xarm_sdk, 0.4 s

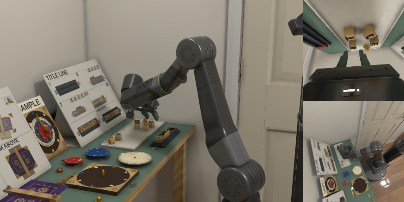R 464 -402 50, -17 -66 -73, 97 -24 0, 36. Base. Camera -9 1354 584, 25 -94 -25, -97 -26 0
arm.set_servo_cartesian([464.0, -401.7, 49.9, 180.0, 43.1, 76.0])
arm.set_gripper_position(276)
base.move(0.0, 0.0, 0.0)

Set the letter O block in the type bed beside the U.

arm.set_servo_cartesian([464.0, -401.4, 33.7, 180.0, 43.0, 76.5])
